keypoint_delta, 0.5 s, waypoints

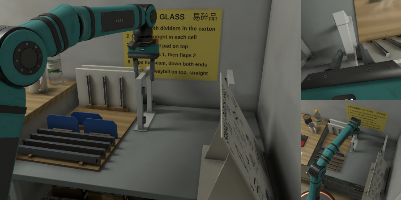R -28 314 1061, 0 100 0, -97 0 22, 50. Base. Camera 509, -1 36 93, 100 2 0

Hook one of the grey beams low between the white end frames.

R471457479477499494523499504 B500500500
